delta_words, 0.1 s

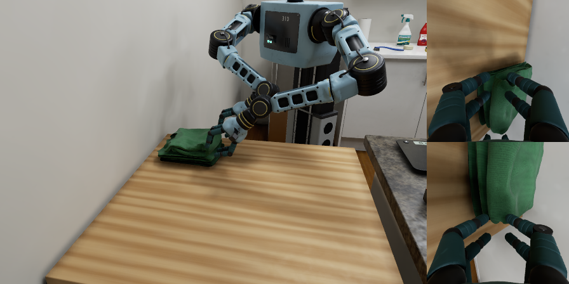R 34 493 1165, -69 70 16, -69 -71 16, 26, tips 19 -22 130, 19 20 130, -19 20 130, -19 -20 130. L -6 494 1004, -69 71 15, -69 -70 16, 27, tips 18 22 130, 19 -20 130, -19 -21 130, -19 20 130. Base. Camera 1425, -1 43 90, 100 2 0

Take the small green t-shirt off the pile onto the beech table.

R left 3 down 7 away 1 tipaway 0 close 7t500503500i500498500m500498500r500502500 L left 6 down 7 away 2 tipaway 0 close 8t500498500i500502500m500503500r500498500 B500500500
